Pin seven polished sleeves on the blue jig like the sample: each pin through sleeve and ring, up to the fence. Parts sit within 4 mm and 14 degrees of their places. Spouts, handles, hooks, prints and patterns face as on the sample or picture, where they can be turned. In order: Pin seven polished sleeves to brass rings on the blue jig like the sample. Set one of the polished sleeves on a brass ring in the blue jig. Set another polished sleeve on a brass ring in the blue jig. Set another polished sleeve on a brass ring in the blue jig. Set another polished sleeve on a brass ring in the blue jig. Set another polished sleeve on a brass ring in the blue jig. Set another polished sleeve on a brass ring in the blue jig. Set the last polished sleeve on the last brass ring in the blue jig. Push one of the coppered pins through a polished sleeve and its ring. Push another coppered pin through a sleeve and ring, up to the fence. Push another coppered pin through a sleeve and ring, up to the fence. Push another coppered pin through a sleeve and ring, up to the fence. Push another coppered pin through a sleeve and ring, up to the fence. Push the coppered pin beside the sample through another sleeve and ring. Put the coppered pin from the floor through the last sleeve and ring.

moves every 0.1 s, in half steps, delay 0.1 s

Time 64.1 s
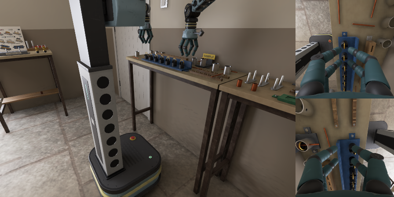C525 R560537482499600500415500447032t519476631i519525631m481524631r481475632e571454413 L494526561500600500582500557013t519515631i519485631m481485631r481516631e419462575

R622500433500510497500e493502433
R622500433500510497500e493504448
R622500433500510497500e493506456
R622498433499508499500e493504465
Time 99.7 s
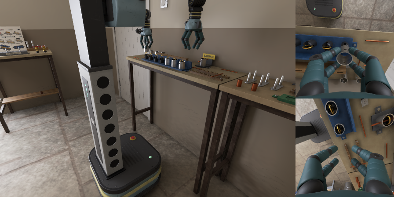C525 R558526469500600500596500528032t519476631i519524631m481524631r481476631e568444398 L494536560500600501438500579017t519516631i519483631m481485630r481514631e421464575

L501540499
L500540497
L497538497
L499534499
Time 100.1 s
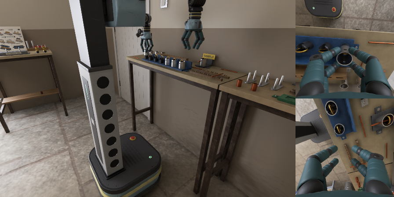C525 R558526469500600500596500528032t519476631i519524631m481524631r481476631e568444398 L495542560500600500438500579017t519516631i519483631m481485630r481514630e423466576

L499528499
L500520497
L500514497
L499508499t500494498i500511496m500509497r500491497
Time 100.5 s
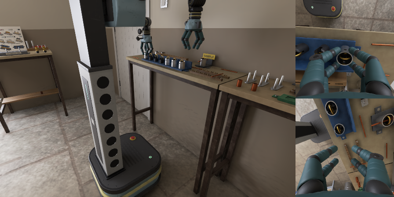C525 R558526469500600500596500528032t519476631i519524631m481524631r481476631e568444398 L495548560500600500438500579017t519516631i519483631m481485630r481514630e424467576

Lt500498499i500504499m500503499r500497499
Lt500501500i500499500m500499500r500501500
Lt500503500i500497500m500497500r500503500
Lt500505500i500495500m500495500r500505500
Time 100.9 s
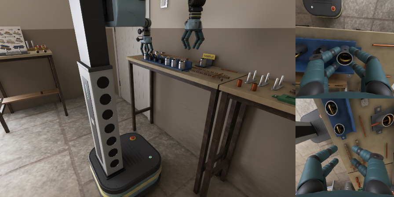C525 R558526469500600500596500528032t519476631i519524631m481524631r481476631e568444398 L495549560500600500438500579019t519517631i519482631m481484631r481516631e424468576

Lt499507500i500493500m500491500r500509500
Lt499506500i500494500r500508500
Lt500503500i500497500m500495500r500505500
hold
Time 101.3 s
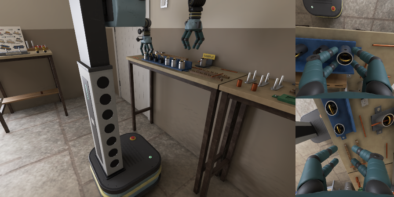C525 R558526469500600500596500528032t519476631i519524631m481524631r481476631e568444398 L495549560500600500438500579032t519524631i519476631m481477631r481523631e424468576

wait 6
L499492499
L499480499
L499460499
L501444501
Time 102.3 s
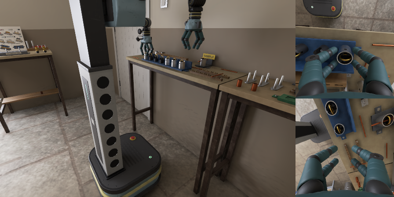C525 R558526469500600500596500528032t519476631i519524631m481524631r481476631e568444398 L495549560500600500438500579034t519525631i519475631m481475631r481525631e424468576

L513448510500502500500
L531462523501506499500
R499500499 L559480543503510497500
L580492561504516496500e566492508
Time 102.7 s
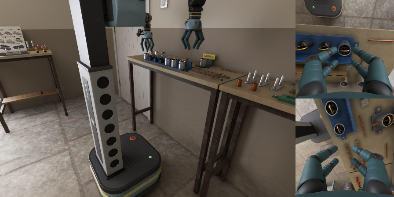C525 R558526469500600500596500528032t519476631i519524631m481524631r481476631e568444398 L497540562501600501439500579034t519525631i519475631m481475631r481525631e424466576

L598496574503518494500
L605496581504520493500
L608498581504520493500
L603500579506520492500
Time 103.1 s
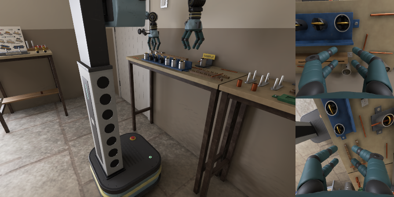C525 R558526469500600500596500528032t519476631i519524631m481524631r481476631e568444398 L512539573503600501447500585034t519525631i519475631m481475631r481525631e436465577

L586508564506516492500
L563516550504514493500
L538522530
L518522516
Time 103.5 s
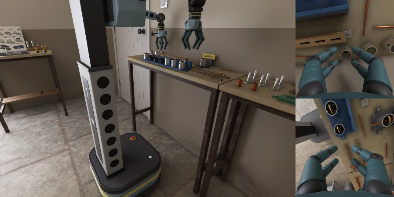C525 R558526469500600500596500528032t519476631i519524631m481524631r481476631e568444398 L526540584506600503455500589034t519525631i519475631m481475631r481525631e449467575

L506516506
L501508501
hold
hold
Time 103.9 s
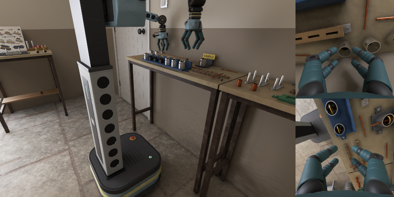C525 R558526469500600500596500528032t519476631i519524631m481524631r481476631e568444398 L530544587508600503458500591034t519525631i519475631m481475631r481525631e452469574

hold
L499508499
L500518500
L500528500
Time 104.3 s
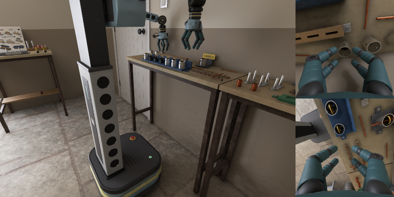C525 R558526469500600500596500528032t519476631i519524631m481524631r481476631e568444398 L530545587508600503458500591034t519525631i519475631m481475631r481525631e452469574

L500532500
L499530499
L499524499
L497518500
